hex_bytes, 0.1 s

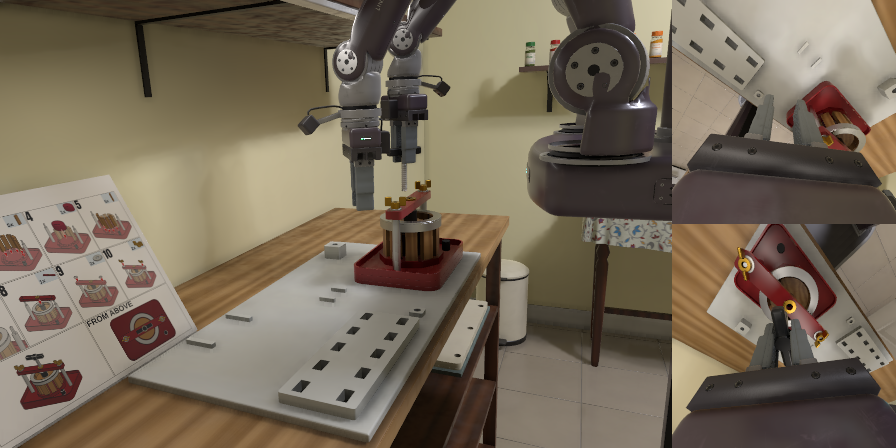R 132 125 1054, -1 100 0, 50 0 -87, 21. L 37 172 855, 0 100 1, -13 -1 99, 30. Base. Camera 1222, -1 24 97, 100 5 0

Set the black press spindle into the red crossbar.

8187FE8217FF7FE7BDFFF800800800800800800AEF800800800
